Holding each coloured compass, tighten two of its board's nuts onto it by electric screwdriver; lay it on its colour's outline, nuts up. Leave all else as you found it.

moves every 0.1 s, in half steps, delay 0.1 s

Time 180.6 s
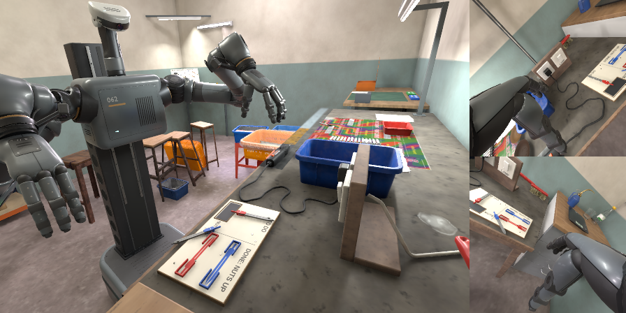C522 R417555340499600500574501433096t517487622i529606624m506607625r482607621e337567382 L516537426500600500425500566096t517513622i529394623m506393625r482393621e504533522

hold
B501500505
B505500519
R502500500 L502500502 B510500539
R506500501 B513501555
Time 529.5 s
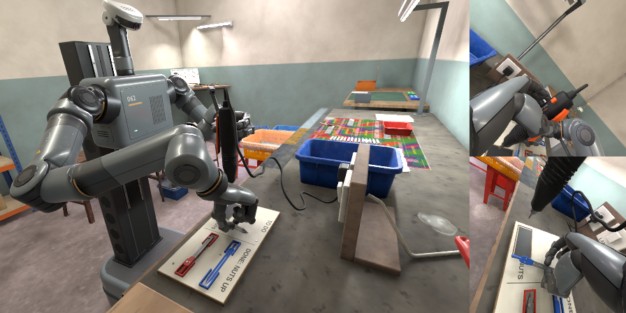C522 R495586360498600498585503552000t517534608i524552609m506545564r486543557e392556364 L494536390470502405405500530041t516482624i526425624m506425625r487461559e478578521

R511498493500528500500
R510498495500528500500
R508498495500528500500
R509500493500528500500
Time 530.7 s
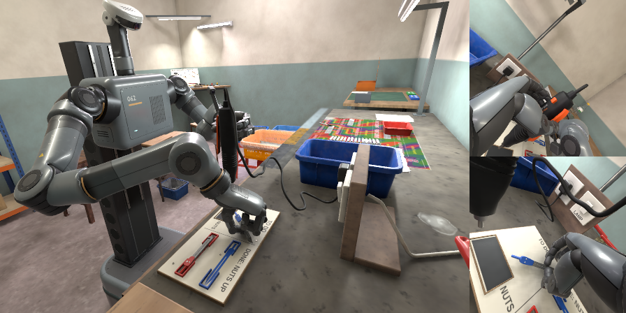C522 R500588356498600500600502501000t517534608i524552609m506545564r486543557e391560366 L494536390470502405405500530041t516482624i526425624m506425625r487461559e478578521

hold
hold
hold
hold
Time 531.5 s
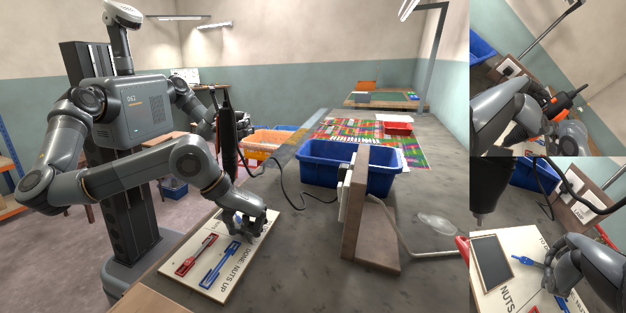C522 R500588356498600500600502501000t517534608i524552609m506545564r486543557e391560366 L494536390470502405405500530041t516482624i526425624m506425625r487461559e478578521

hold
hold
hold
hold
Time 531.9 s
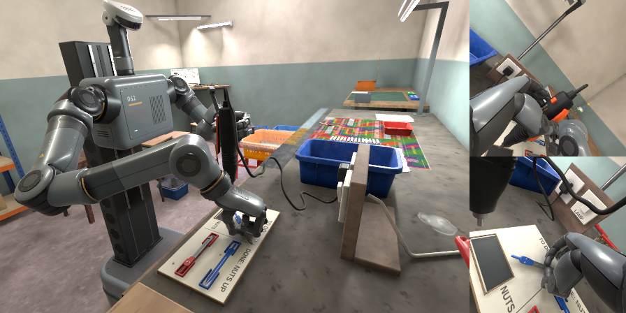C522 R500588356498600500600502501000t517534608i524552609m506545564r486543557e391560366 L494536390470502405405500530041t516482624i526425624m506425625r487461559e478578521

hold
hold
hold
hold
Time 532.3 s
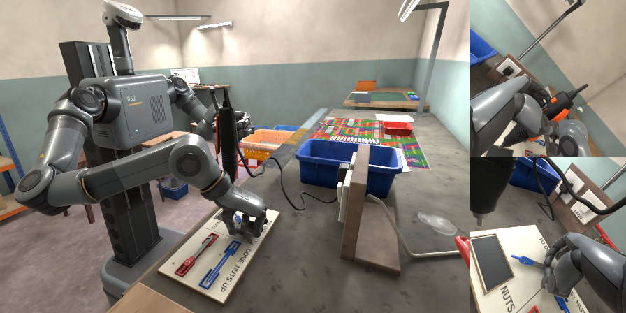C522 R500588356498600500600502501000t517534608i524552609m506545564r486543557e391560366 L494536390470502405405500530041t516482624i526425624m506425625r487461559e478578521

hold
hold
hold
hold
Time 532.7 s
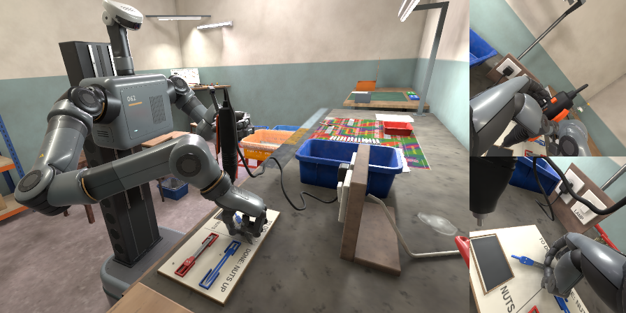C522 R500588356498600500600502501000t517534608i524552609m506545564r486543557e391560366 L494536390470502405405500530041t516482624i526425624m506425625r487461559e478578521

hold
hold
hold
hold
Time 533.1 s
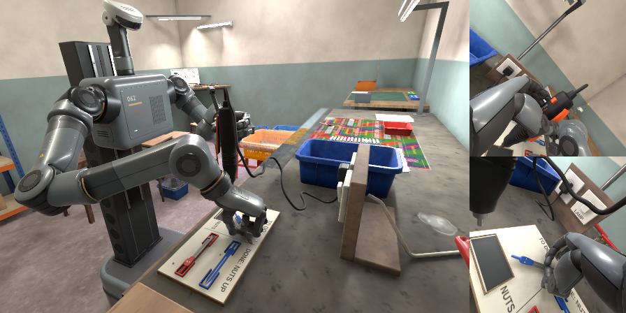C522 R500588356498600500600502501000t517534608i524552609m506545564r486543557e391560366 L494536390470502405405500530041t516482624i526425624m506425625r487461559e478578521

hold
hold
Rt502506496i500497499
Rt500502499i500499500
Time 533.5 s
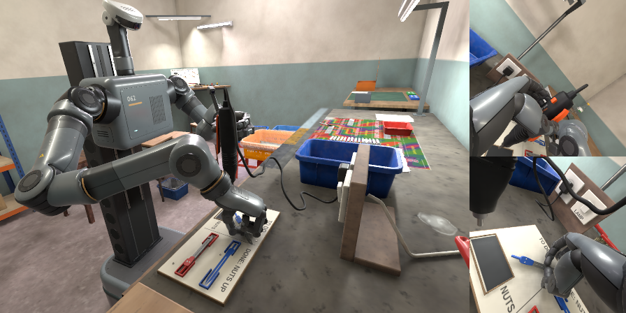C522 R500588356498600500600502501000t517534608i524552609m506545564r486543557e391560366 L494536390470502405405500530041t516482624i526425624m506425625r487461559e478578521

Rt500499500i500501500
Rt500498500i500502500
Rt500498500i500502500
Rt500497500i500503500
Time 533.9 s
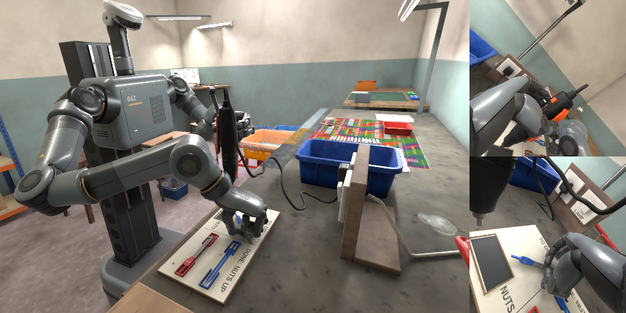C522 R500588356498600500600502501000t517533608i525554609m506545564r486543557e391560366 L494536390470502405405500530041t516482624i526425624m506425625r487461559e478578521

Rt500494500i501510500m500499503r500499502
Rt500494500i501512500m500500506r500499505
Rt501497500i501508500m500500506r500499505
Rm500500506r500499505
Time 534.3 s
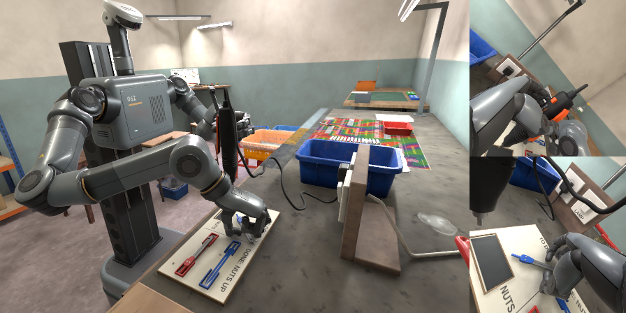C522 R500588356498600500600502501011t517527608i526565609m506544569r487542561e391560366 L494536390470502405405500530041t516482624i526425624m506425625r487461559e478578521

Rt500501500m500499505r500499505
Rr500499504
Rm500500502
hold
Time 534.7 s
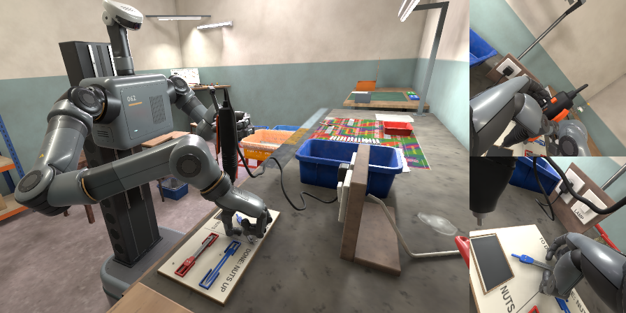C522 R500588356498600500600502501010t517528608i526565609m506543574r487541566e391560366 L494536390470502405405500530041t516482624i526425624m506425625r487461559e478578521

hold
hold
hold
hold
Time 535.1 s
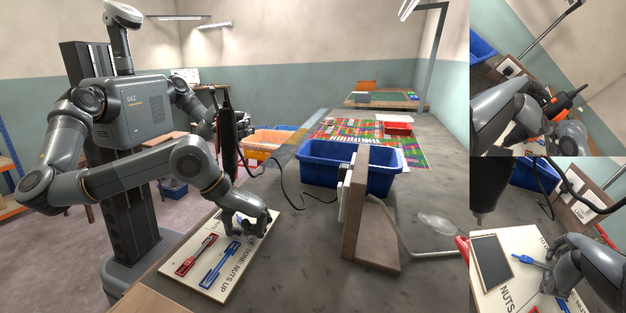C522 R500588356498600500600502501010t517528608i526565609m506544575r487541566e391560366 L494536390470502405405500530041t516482624i526425624m506425625r487461559e478578521

hold
hold
hold
Rr500500501
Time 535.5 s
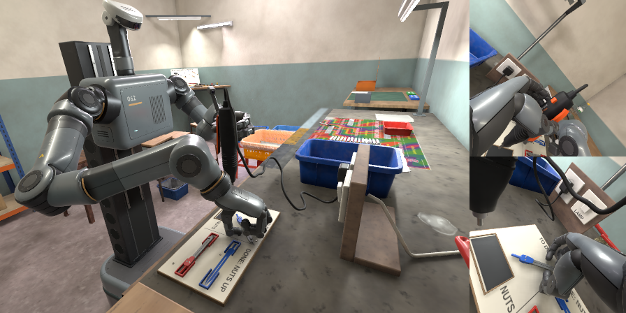C522 R500588356498600500600502501010t517528608i526565609m506544575r487541566e391560366 L494536390470502405405500530041t516482624i526425624m506425625r487461559e478578521

hold
hold
hold
hold
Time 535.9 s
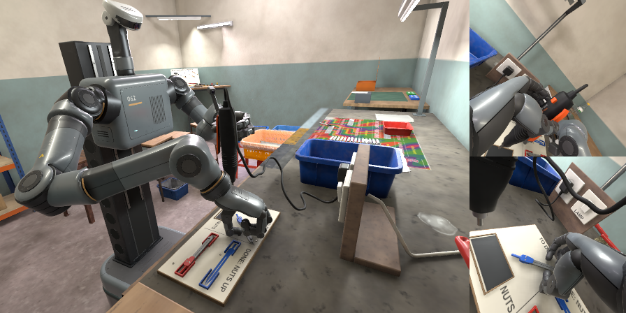C522 R500588356498600500600502501010t517528608i526565609m506544575r487541567e391560366 L494536390470502405405500530041t516482624i526425624m506425625r487461559e478578521

hold
R504498502500490500500
R508498505500482500500
R508500505498484500500
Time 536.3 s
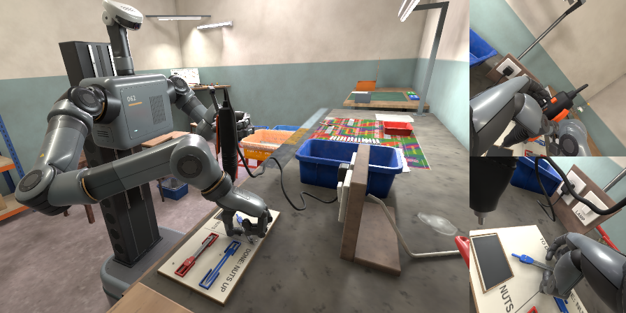C522 R501588356498600500600502508010t517528608i526565609m506544575r487541567e393559366 L494536390470502405405500530041t516482624i526425624m506425625r487461559e478578521

hold
R500502502500498500500
R498502502
R500504502
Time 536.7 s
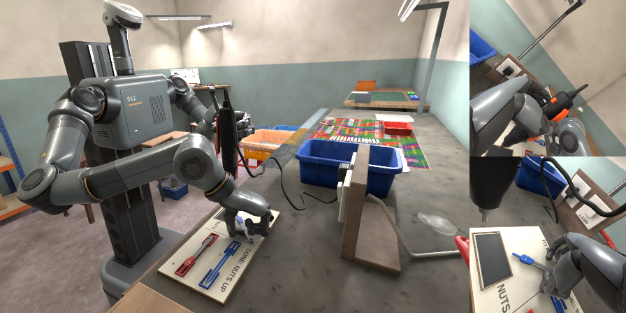C522 R502589356498600499599502511010t517528608i526565609m506544575r487541567e393559366 L494536390470502405405500530041t516482624i526425624m506425625r487461559e478578521

R500504502i500499500
R500498500
hold
hold
